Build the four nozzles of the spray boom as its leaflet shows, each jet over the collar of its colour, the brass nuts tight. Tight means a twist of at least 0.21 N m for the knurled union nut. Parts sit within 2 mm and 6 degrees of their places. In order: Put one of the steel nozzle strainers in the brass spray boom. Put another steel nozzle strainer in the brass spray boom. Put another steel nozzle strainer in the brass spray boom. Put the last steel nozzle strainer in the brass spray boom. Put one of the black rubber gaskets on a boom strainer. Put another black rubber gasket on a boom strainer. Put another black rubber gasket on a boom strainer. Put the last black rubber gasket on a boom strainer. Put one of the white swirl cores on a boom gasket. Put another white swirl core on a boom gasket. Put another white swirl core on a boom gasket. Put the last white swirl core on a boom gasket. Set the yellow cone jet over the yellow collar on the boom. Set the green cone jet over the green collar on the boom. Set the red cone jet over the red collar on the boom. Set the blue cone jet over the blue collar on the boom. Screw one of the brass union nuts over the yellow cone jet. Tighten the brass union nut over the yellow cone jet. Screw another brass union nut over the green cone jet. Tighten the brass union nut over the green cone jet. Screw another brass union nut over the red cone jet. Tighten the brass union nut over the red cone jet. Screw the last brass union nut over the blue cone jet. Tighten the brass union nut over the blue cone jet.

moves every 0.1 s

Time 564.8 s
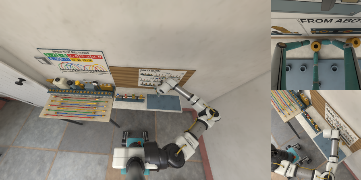C562 R567740377502591541583521448043t500472699i524514699m476514699e629662286

Rt500504500i496498500m504498500
Rt500504500i496498500m504498500
Rt500504500i496498500m504498500
Rt500504500i496498500m499500500
Rt500501500i499500500m501499500
Rt500507498i491495497m511494497
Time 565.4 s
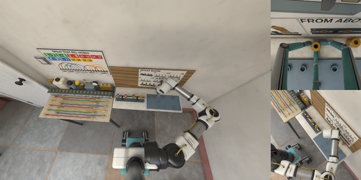C562 R567740377502591541583521448032t500479700i519511700m480512700e629662286

Rt500513496i484490494m519490494
R499498499t500513496i483490494m518490494
R499491498499497499500m516491494
R498484496498493499500
R493477488497484498500
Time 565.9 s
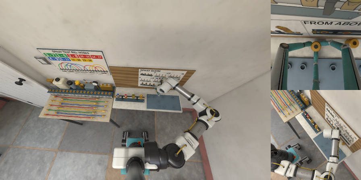C562 R567738376501592540586520452028t500480699i518510699m482510699e630662286

R487476479496476498500
R481480470496469499500t500512496i483490493m517490493
R478487464496466499500t500514495i480488492m520488492
R476493461497465500500t500516495i478487491m522487491
R475497461498465500500t500517495i477486491m523487491
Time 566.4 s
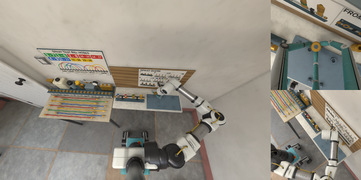C562 R558732363487594532598516493027t500481698i517510699m482510699e633660281

R474499461499465501500
R475502462500467501500
R479506468500473501500
R485510476500482501500
R491508486500490501500
